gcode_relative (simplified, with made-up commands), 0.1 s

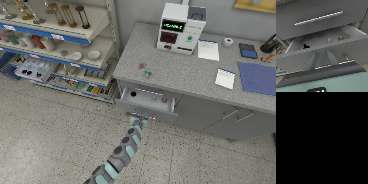R 464 355 699, 62 61 -50, 70 -71 0, 41. Base. Head 60 60. Camera 253 58 1603, 25 43 -87, 87 -50 0

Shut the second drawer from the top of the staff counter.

G91 G1 X14.7 Y14.4 Z0.4 A0.0 B0.0 C0.0 S41.5
